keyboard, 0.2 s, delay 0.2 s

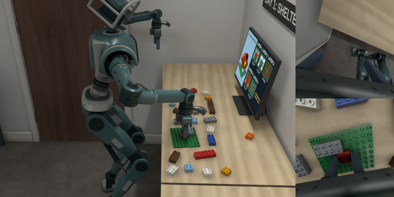R 171 908 1326, 0 100 -1, 4 -1 -100, 31. L 54 732 2144, 1 100 0, 13 0 -99, 110. Base. Camera 934, 0 47 88, 100 1 0

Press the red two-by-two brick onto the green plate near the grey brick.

R> a1 r8 x31
